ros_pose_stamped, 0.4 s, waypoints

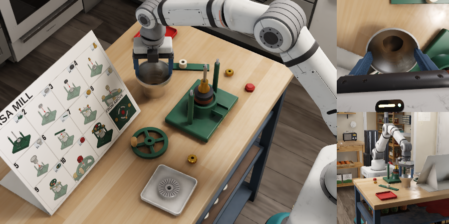R 710 -15 91, 0 0 -100, -84 -53 0, 91. Base. Camera 142 834 1116, 33 -55 -77, -86 -52 0
pose: {position: {x: 0.7102, y: -0.0146, z: 0.0907}, orientation: {x: -0.876, y: 0.482, z: 0.000, w: 0.001}}
gripper: {position: 0.0909}
base: {forward: 0.0000, left: 0.0000, turn_left: 0.000}

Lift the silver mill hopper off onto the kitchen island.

pose: {position: {x: 0.7100, y: -0.0151, z: 0.0872}, orientation: {x: -0.878, y: 0.478, z: 0.000, w: 0.002}}
gripper: {position: 0.0809}
